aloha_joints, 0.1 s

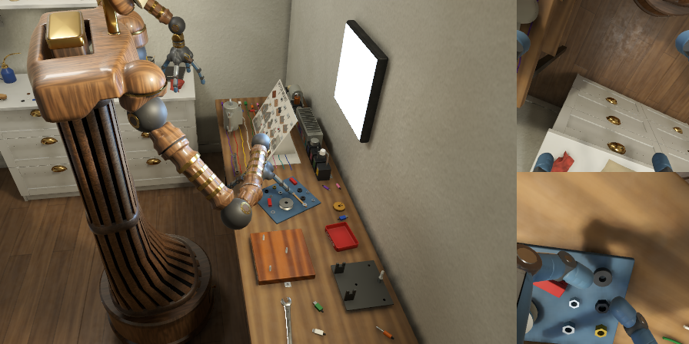R joints 55 50 -105 114 48 -95 -4, 525 -136 854, 0 1 -100, 40 92 1, 32, tips 0 -27 163, 144 0 159, 0 25 162, -145 0 159. L joints 107 124 -111 139 100 -52 83, 330 529 1127, 0 0 -100, -49 -87 0, 195, tips 0 110 179, 110 0 179, 0 -110 179, -110 0 179. Torso joints 447. Base. Camera 18 -1461 2166, 27 72 -64, 94 -33 2
[1.866, 2.156, -1.942, 2.428, 1.744, -0.905, 1.453, 1.00, 0.000, 0.110, 0.179, 0.110, 0.000, 0.179, 0.000, -0.110, 0.179, -0.110, 0.000, 0.179, 0.962, 0.870, -1.828, 1.998, 0.835, -1.652, -0.069, 0.16, 0.000, -0.027, 0.163, 0.144, 0.000, 0.159, 0.000, 0.025, 0.162, -0.145, 0.000, 0.159, 0.447, 0.000, 0.000, 0.000]

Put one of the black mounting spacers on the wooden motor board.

[1.866, 2.156, -1.942, 2.428, 1.744, -0.905, 1.453, 1.00, 0.000, 0.110, 0.179, 0.110, 0.000, 0.179, 0.000, -0.110, 0.179, -0.110, 0.000, 0.179, 0.963, 0.868, -1.838, 1.992, 0.821, -1.647, -0.068, 0.16, 0.000, -0.025, 0.163, 0.146, 0.000, 0.157, 0.000, 0.026, 0.163, -0.146, 0.000, 0.157, 0.447, 0.000, 0.000, 0.000]
